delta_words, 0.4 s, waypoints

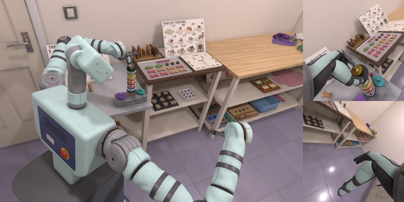R 380 675 517, 0 100 0, 63 0 78, 81, tips 13 -10 103, 18 89 104, 3 90 105. L -78 650 1072, 36 93 8, 14 3 -99, 26, tips 13 -13 104, 13 -67 106, 6 -37 62. Base. Camera 942, 5 65 75, 100 -8 0

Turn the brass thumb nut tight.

R right 0 tipaway 0t500500500i500500500 L down 1 tipaway 0 close 7t500495500i500505500m500500500 B500500500
